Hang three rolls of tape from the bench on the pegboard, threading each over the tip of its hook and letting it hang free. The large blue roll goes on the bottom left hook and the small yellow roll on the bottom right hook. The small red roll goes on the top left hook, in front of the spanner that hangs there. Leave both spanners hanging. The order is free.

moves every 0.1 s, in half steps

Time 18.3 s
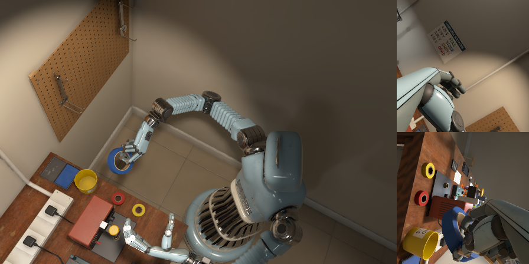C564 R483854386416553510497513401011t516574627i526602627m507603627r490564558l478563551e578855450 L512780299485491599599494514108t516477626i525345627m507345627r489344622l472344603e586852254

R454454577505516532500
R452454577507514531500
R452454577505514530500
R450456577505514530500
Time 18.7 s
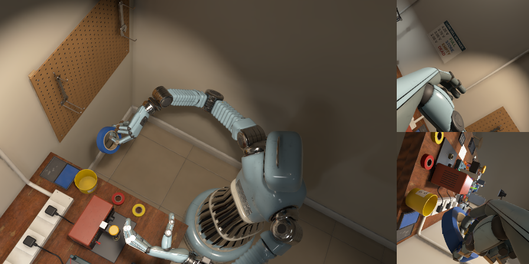C564 R472843404408532521483515403011t516574627i526602627m507603627r490564558l478563551e580854451 L512780299485491598599494514108t516477626i525345627m507345627r489344622l472344603e586852254

R450458575505514530500
R453460569505514528500
R462468553504512522500
R475478535502508514500
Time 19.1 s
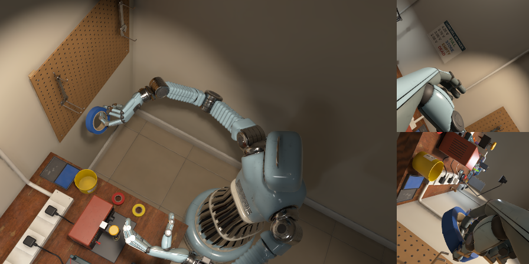C564 R462834419406514530471513405011t516574627i526602627m507603627r490564558l478563551e578855450 L512780299485491598599494514108t516477626i525345627m507345627r489344622l472344603e586852254

R488488516501504508500
hold
hold
R502500500
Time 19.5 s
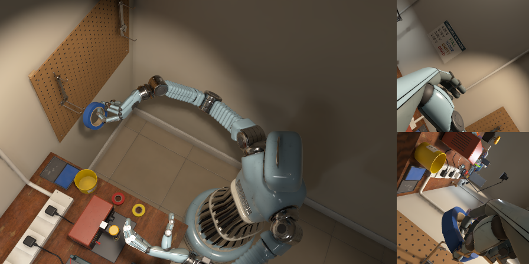C564 R460833421406510532469513406011t516574627i526602627m507603627r490564558l478563551e577855450 L512780299485491598599494514108t516477626i525345627m507345627r489344622l472344603e586852254

R498502500
R483508507500500502500
R466514514501498506500
R455520520503498508500
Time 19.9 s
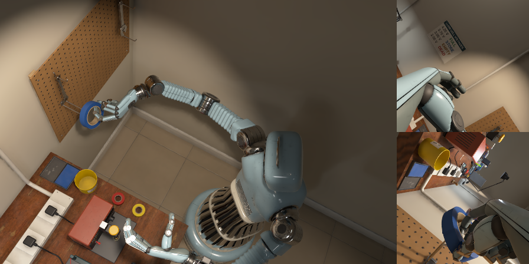C564 R455835424405507531470513406011t516574627i526602627m507603627r490564558l478563551e575855448 L512780299485491598599494515108t516477626i525345627m507345627r489344622l472344603e586852254

R451520520504500510500
R453520520504500510500
R455522520503500508500
R464522516503500506500
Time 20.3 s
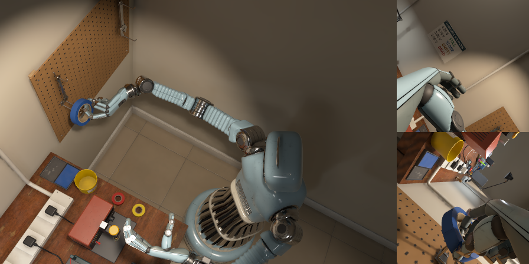C564 R445840428405501530470514406011t516574628i526602627m507602625r490564558l478563551e568856442 L512780299485491598599494514108t516477626i525345627m507345627r489344622l472344603e586852254

R472520513501500506500
R472522513503502508500t502514495m500493499r500501499
R472526513503504508500
R474524504503504508500t501513496m499492499
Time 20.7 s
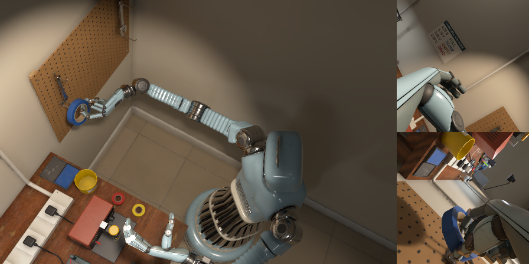C564 R440845430405495530470514406011t516575627i526602627m507603626r490565558l478563551e564858438 L511780299485491598599493515108t516477626i525345627m507345627r489344622l472344603e586852254

R494520499503504508500
R507510503
hold
R500502500 L500500502
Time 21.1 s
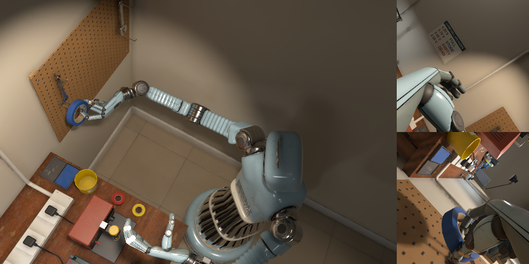C564 R440847430405492531468514406011t516574628i526602627m506602626r490565557l478563551e564860436 L512780299485491598599494515108t516477626i525345627m507345627r489344622l472344603e586852254

R502500500 L500500500
R502500500
R500500498t501510497i499494499m500494498
R500500498t500503499i500498499m500498499
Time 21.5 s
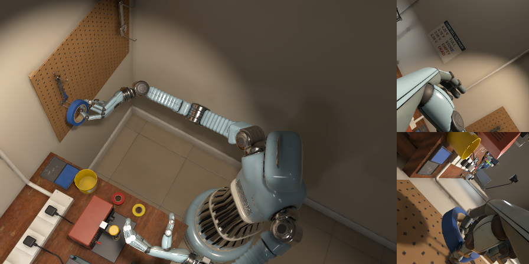C564 R440847430405492531468514406012t516574628i526602627m506602626r490565557l478563551e564860436 L512780299485491599599494514108t516477626i525345627m507345627r489344622l472344603e586852254

Rt500499500i500501500m500501500
Rt500497500i500503500m500503500
Rt500495500i500505500m500505500
Rt500490501i500511500m500512501r500499506l501498504
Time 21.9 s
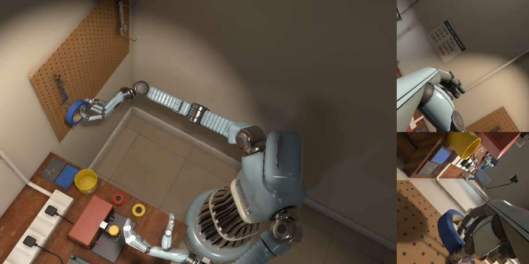C564 R440847430405492531468514406021t516569628i526607627m506607627r490565558l478563551e564860436 L512780299485491598599494514108t516477626i525345627m507345627r489344622l472344603e586852254

Rt501496499i500507500m500508501r500499505l501499504
Rm500503500r500499509l501500505
Rt500501499r500500505l501500503
Rr500501505l502498505
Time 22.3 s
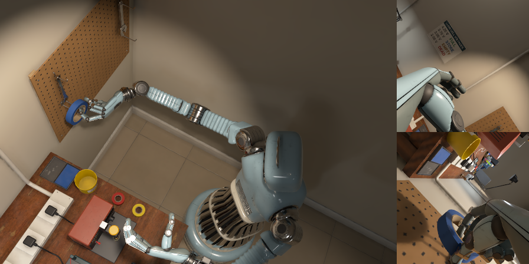C564 R440847430405492531468514406031t516565628i526612627m506612627r490563567l479561557e564860436 L512780299485491598599494514108t516477626i525345627m507345627r489344622l472344603e586852254

Rt500501498r500500503l502498505
Rr500500503l501499504
Rr500500502
Rr500500502l500501501
hold
R506500497t500498500i500502500m500502500
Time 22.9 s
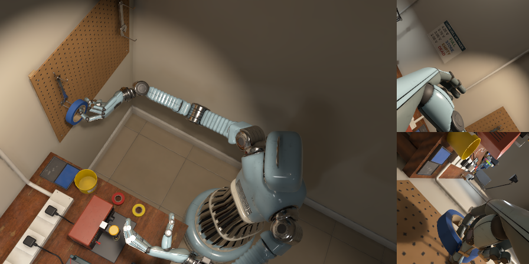C564 R440847430405492531468514406030t516566627i526612627m506612627r491563571l479560562e564860436 L512780299485491598599494514108t516477626i525345627m507345627r489344622l472344603e586852254

R526500488500498500500
R552500473t500494500i500506500m500506500
R572502456499498494500t500483501i500517500m500517500
R580508442498496486500t500481501i500517500m500518500
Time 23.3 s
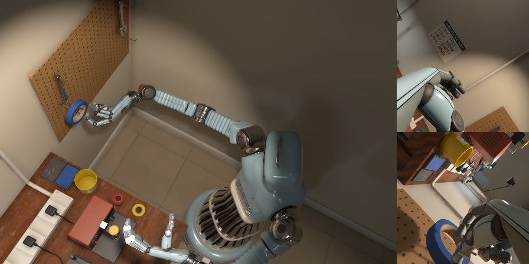C564 R450847424405494531469515406044t516560627i526621627m506620627r491563571l479560562e574865440 L512780299485491599599494514108t516477626i525345627m507345627r489344622l472344603e586852254

R564516435496492476500
R541522432493490469500
R528526435492490463500
R524526437494488463500
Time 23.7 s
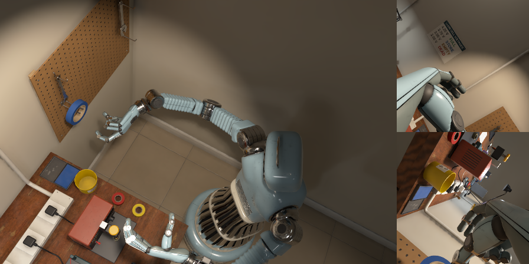C564 R461853410405516525478516404070t516545628i526632627m506633627r491563571l479560562e579863445 L512780299485491598599494514108t516477626i525345627m507345627r489344622l472344603e586852254

R524524437494488464500
R522524436492490465500
R522524438492490463500 L500500500
R522526438492488463500
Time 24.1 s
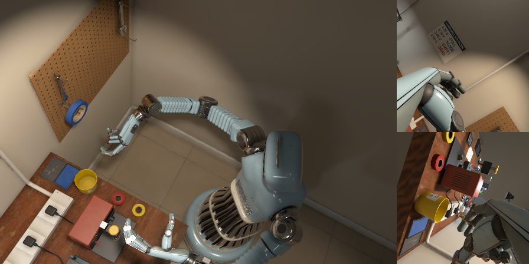C564 R466860396411543516490516402071t516545628i526632627m506633627r491563571l479560562e573858445 L512780299485491598599494515108t516477626i525345627m507345627r489344622l472344603e586852254

R520524438492488465500
R520524438494490464500
R520526438494490463500
R520526436492490463500
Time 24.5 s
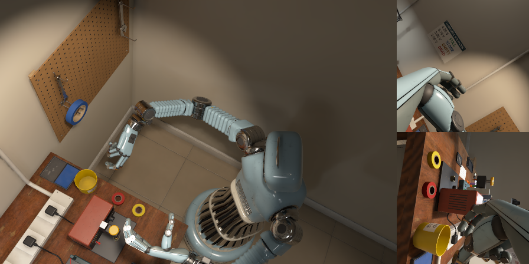C564 R471867382425566507501512401071t516545628i526632627m506633627r491563571l479560562e565855441 L512780299485491598599494515108t516477626i525345627m507345627r489344622l472344603e586852254

R520526436492490465500
R520526438492490465500
R520528436492490465500
R519534434492490465500
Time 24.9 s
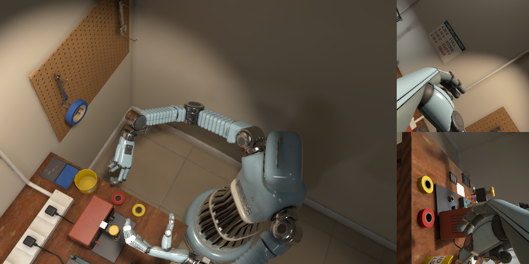C564 R476874367445584498511505401071t516545628i526632627m506633627r491563571l479560562e557855433 L512780299485491598599494515108t516477626i525345627m507345627r489344622l472344603e586852254

R518544428492490467500
R518552426495492468500
R516552439497494480500
R511544458498498490500
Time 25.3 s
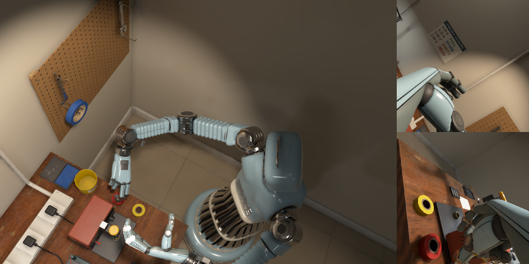C564 R480885352465593492517498402071t516545628i526632627m506633627r491563571l479560562e551857421 L512780299485491598599493515108t516477626i525345627m507345627r489344622l472344603e586852254

R507526479
hold
hold
hold
hold
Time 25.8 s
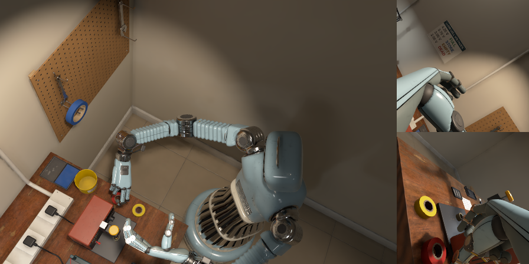C564 R481888349467594491517497402071t516545628i526632627m506633627r491563571l479560562e551859420 L512780299485491598599494514108t516477626i525345627m507345627r489344622l472344603e586852254

R500526490
R499552480498500502500
R499560480
R500554486
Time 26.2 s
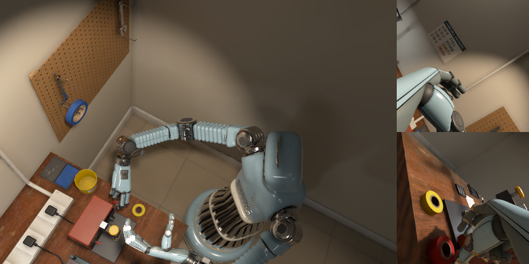C564 R481897346466594491517497402071t516545628i526632627m506633627r491563571l479560562e552862417 L512780299485491598599493514108t516477626i525345627m507345627r489344622l472344603e586852254

R501550492
R501542496
R500524500
hold
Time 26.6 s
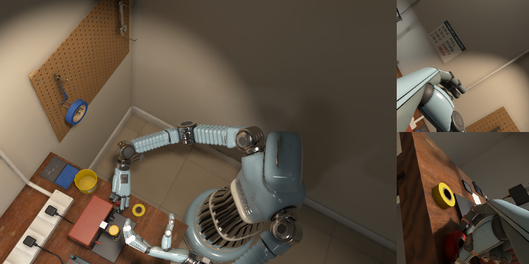C564 R481906345466594491517496402071t516545628i526632627m506633627r491563571l479560562e554865414 L512780299485491598599494514108t516477626i525345627m507345627r489344622l472344603e586852254

hold
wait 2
Rt500510500i500495500m500495500
hold
Rt500505500i500495500m500495500
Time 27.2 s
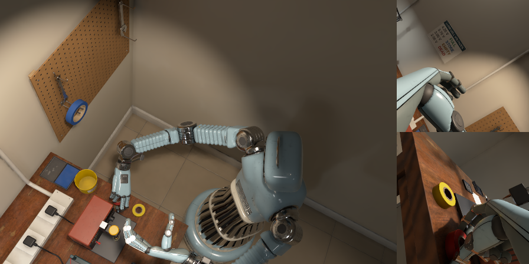C564 R481906345466593491517497402060t516552628i526628627m506629627r491563571l479560562e554865414 L512780299485491598599494514108t516477626i525345627m507345627r489344622l472344603e586852254

Rt500503499i500495500m500495500
Rt500502500i500498500m500498500l501500500
Rt500509500i499495500m500495500r500500497l501500498
Rt500515499i499491500m500491499r500499496l501500496
Rt501516499i499490500
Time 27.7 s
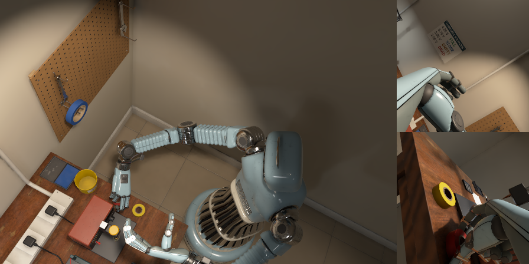C564 R481906345466593491517497402054t516556628i525626627m506627627r491563569l480561560e554865414 L512780299485491598599494514108t516477626i525345627m507345627r489344622l472344603e586852254

R501484504t501515499i499489500m500490499r500500496l501500496
R499458508m500489499r500500496l501500497
R497430517500502502500r499500496l501500497
R492408526499504504500r499500496l500500497
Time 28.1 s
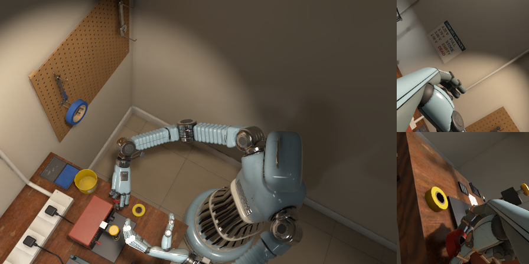C564 R480897347465593491517497401053t516557628i526626627m506627627r491562565l480561556e553863417 L512780299485491598599494514108t516477626i525345627m507345627r489344622l472344603e586852254

R487402535497508509500
R483404541498514514500r500500496l500500497
R479408546499520518500
R478410550497524521500r500501497l500501498
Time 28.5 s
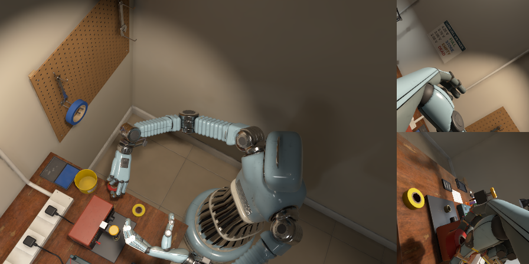C564 R476876356455589494507497400053t516557628i526626627m506627627r491562560l479561553e554857426 L512780299485491599599494514108t516477626i525345627m507345627r489344622l472344603e586852254

R476412551495524521500
R476414551496524523500
R474414551498524523500r499502499l500501499
R474414551498524523500
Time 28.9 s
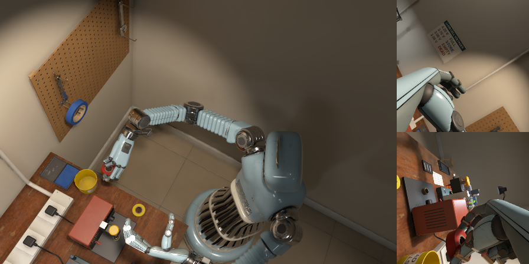C564 R470857367441581502489494401053t516557628i526626627m506627627r491563559l478562551e557853434 L512780299485491599599494514108t516477626i525345627m507345627r489344622l472344603e586852254

R474412549498524523500
R474414551498524523500
R474414551498524523500
R474414549498524523500
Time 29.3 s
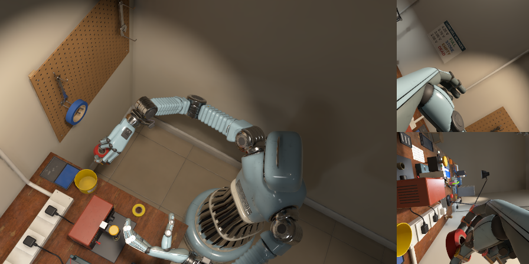C564 R464840378431571511474490404053t516557628i526626627m506627627r490564558l478563551e558848440 L512780299485491598599494514108t516477626i525345627m507345627r489344622l472344603e586852254

R474414549498524523500
R474414549498524525500e497486505
R474414549498524525500
R474414549496524523500
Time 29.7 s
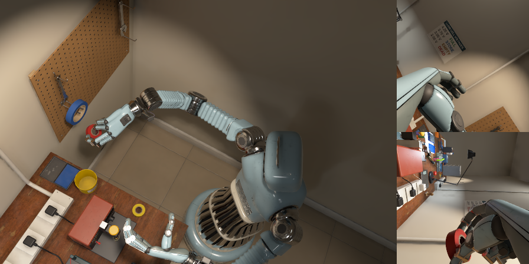C564 R457818390422557525458481411053t516557628i526626627m506627627r490564558l478563551e557843441 L512780299485491598599494514108t516477626i525345627m507345627r489344622l472344603e586852254

R474414549498524523500
R474414549498526523500
R472414549498526525500
R472414549498524525500
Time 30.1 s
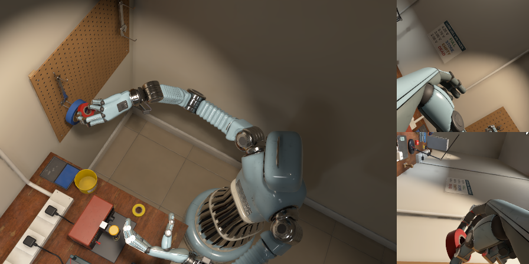C564 R451799402419544539446471421053t516557628i526626627m506627627r490564558l478563551e554838440 L512780299485491598599494514108t516477626i525345627m507345627r489344622l472344603e586852254

R473414547498524523500
R473418547498524523500e474482478
R476430540499520520500e476486478
R482450527498516514500
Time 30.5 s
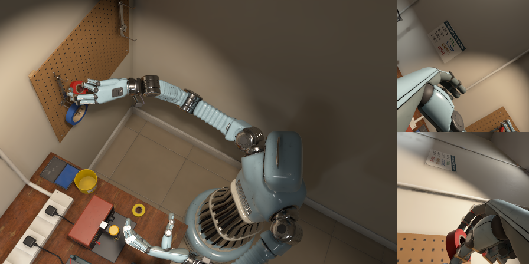C564 R446783412420534550440461430053t516557628i526626627m506627627r490564558l478563551e549834437 L512780299485491598599494515108t516477626i525345627m507345627r489344622l472344603e586852254

R490470516499510508500
R497488505501504504500
R500496500
hold
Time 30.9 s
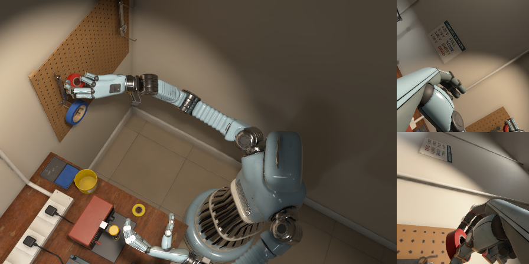C564 R444777415422530555438458434053t516557628i526626627m506627627r490564558l478563551e548833435 L512780299485491598599494514108t516477626i525345627m507345627r489344622l472344603e586852254

R502500500
R495508505
R484520515500498502500
R475528520
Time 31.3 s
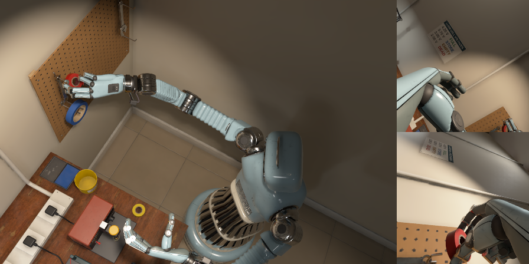C564 R441780417421529554439458433053t516557628i526626627m506627627r490564558l478563551e548833435 L512780299485491598599494514108t516477626i525345627m507345627r489344622l472344603e586852254

R473528521498498502500
R476526516
R480522513500500502500
R482520511503500506500
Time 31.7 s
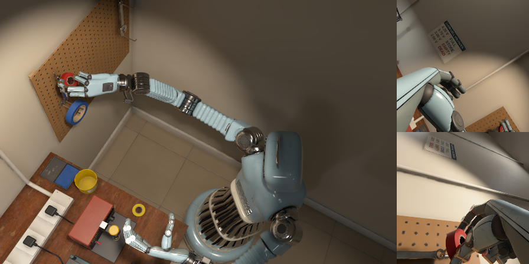C564 R436785421420528554440456433053t516557628i526626627m506627627r490564558l478563551e549835436 L512780299485491598599494514108t516477626i525345627m507345627r489344622l472344603e586852254

R483518509506500509500
R485518507506500513500
R487518506509500519500
R489518506510500523500
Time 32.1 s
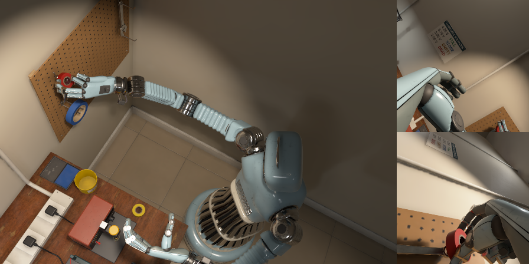C564 R432789422418515555445454430053t516557628i526626627m506627627r490564558l478563551e550839436 L512780299485491598599494514108t516477626i525345627m507345627r489344622l472344603e586852254

R492514503512500524500
R492512503512500522500
R494510503512500522500
R494512503512500524500
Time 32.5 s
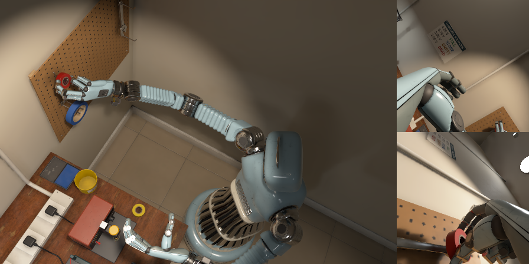C564 R431791423417498555452451427053t516557628i526626627m506627627r490564558l478563551e553841437 L512780299485491598599494514108t516477626i525345627m507345627r489344622l472344603e586852254

R496514503510500523500
R498514502509500519500
R500510500508500513500
R500504500505500507500
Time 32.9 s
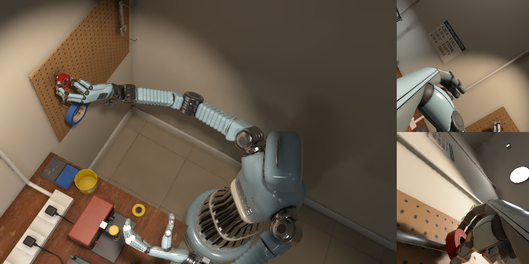C564 R430793423418482555460450423053t516557628i526626627m506627627r490564558l478563551e554841438 L512780299485491598599494514108t516477626i525345627m507345627r489344622l472344603e586852254

R500502500
hold
hold
Rt501507500i500494500m500494500
Rt500499500i500499500m500499500
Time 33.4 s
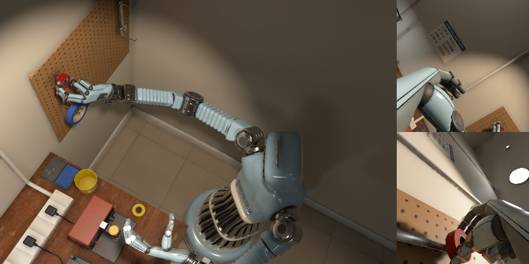C564 R430793423418481554460450423054t516557628i526626627m506627627r490564558l478563551e554841438 L512780299485491598599494514108t516477626i525345627m507345627r489344622l472344603e586852254

Rt500498500i500502500m500502500
Rt500496500i500504500m500504500
Rt500493500i500506500m500505500r500500502l500500502
R502498500t500492500m500505500r501497505l501498507
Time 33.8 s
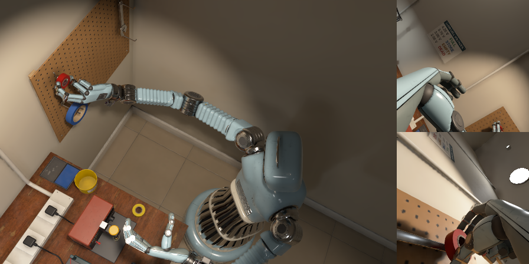C564 R430793423418481554460450423065t516550628i526632627m506632627r490564559l478562552e554841438 L512780299485491598599494514108t516477626i525345627m507345627r489344622l472344603e586852254

Rt500495500i499500500m501500500r500499508l501499505
Ri500498500m500498500r500500505l502499507
Rr500500503l502500505
Rm500499500r500500503l502499504
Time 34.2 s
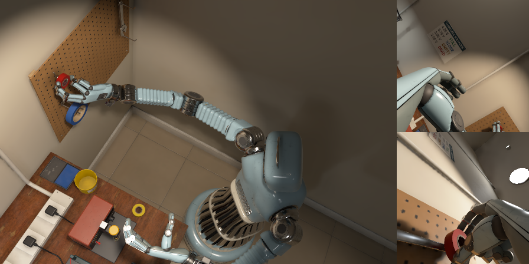C564 R430793423418481554460450423067t516547628i526631627m507631627r491562567l479561561e554841438 L512780299485491598599494514108t516477626i525345627m507345627r489344622l472344603e586852254

Rl501500502
Rr500500503l501500502
Rr500500503
R515498491t500498500i500502500m500502500
R539498479r499500502
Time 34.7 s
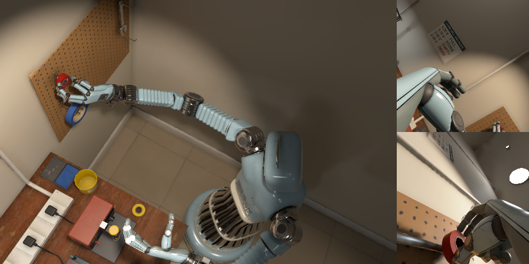C564 R432793422418481554460450423069t516546628i526632627m507632627r491563570l479560563e554842438 L512780299485491598599494514108t516477626i525345627m507345627r489344622l472344603e586852254

R563504465500498498500
R580512454499496494500
R581526450500492486500
R570544448502488477500e543548501
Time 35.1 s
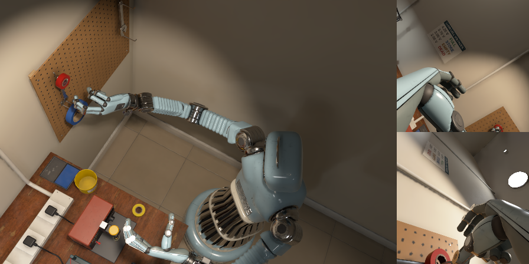C564 R448798412415488551460454421071t516545628i526632627m507633627r490563571l479560563e562858436 L512780299485491599599494514108t516477626i525345627m507345627r489344622l472344603e586852254

R556556446503482471500e539524514
R546560446503480467500e532508523
R542560446503480467500e527496528
R540560447503482467500e523490529
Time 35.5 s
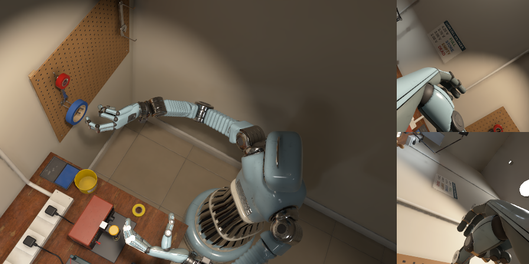C564 R458812400408508538461465415071t516545628i526632627m507633627r490563571l479560563e569861439 L512780299485491599599494514108t516477626i525345627m507345627r489344622l472344603e586852254

R538560447501482467500e519484527
R536562447500480465500e514482524
R534562448502480465500e508480521
R532560450503480467500e503478518
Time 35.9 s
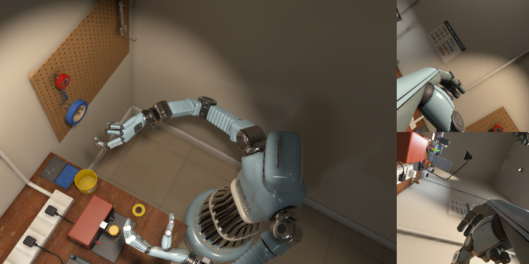C564 R466826388408531526466475409071t516545628i526632627m507633627r490563571l479560563e573858444 L512780299485491598599494514108t516477626i525345627m507345627r489344622l472344603e586852254

R532560450503480467500e498480514
R534558448502480465500
R536558447502480465500
R538560445501482467500
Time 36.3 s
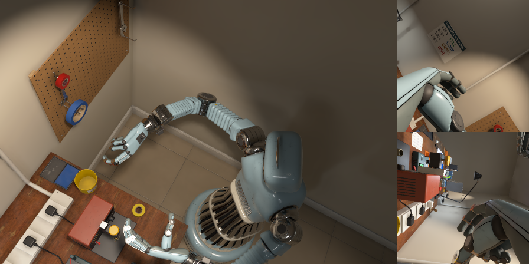C564 R474840376416553514474485405071t516545628i526632627m507633627r490563571l479560563e572854447 L512780299485491598599494514108t516477626i525345627m507345627r489344622l472344603e586852254

R541560444501482467500
R543560444503480467500
R546560446503480467500
R548560445503482467500
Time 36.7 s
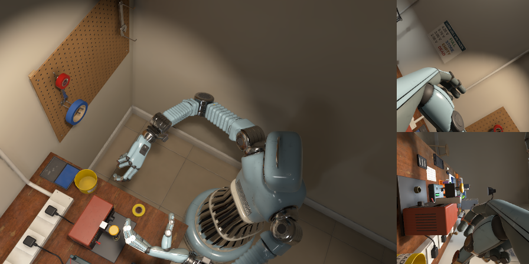C564 R484855364430571505485492402071t516545628i526632627m507633627r490563571l479560563e569853445 L512780299485491598599494515108t516477626i525345627m507345627r489344622l472344603e586852254

R549560443502482465500
R553560443500480465500
R553560443501480467500e483520470
R549562443503482467500
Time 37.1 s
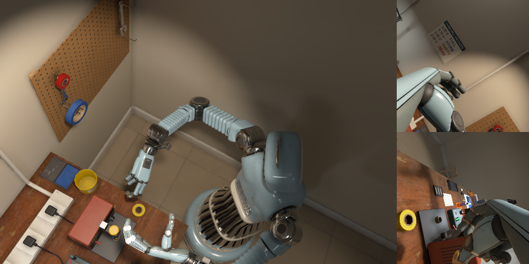C564 R496869351450586497497495400071t516545628i526632627m507633627r490563571l479560563e565855441 L512780299485491598599494515108t516477626i525345627m507345627r489344622l472344603e586852254

R543566442503484469500
R539572439502484473500
R529568444501488482500
R517558455500494490500
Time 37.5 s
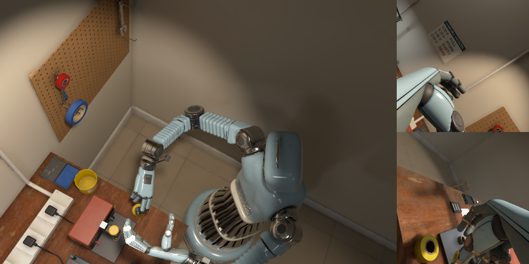C564 R504884338466594495507497400071t516545628i526632627m507633627r490563571l479560563e561861432 L512780299485491598599494515108t516477626i525345627m507345627r489344622l472344603e586852254

R507538470499498496500
R504516487
hold
hold
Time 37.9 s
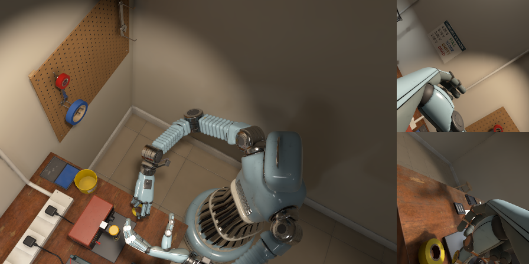C564 R505888336467594494507496400071t516545628i526632627m507633627r490563571l479560563e561863429 L512780299485491598599494514108t516477626i525345627m507345627r489344622l472344603e586852254

hold
hold
R499526492
R500552486500500498500
R500562486
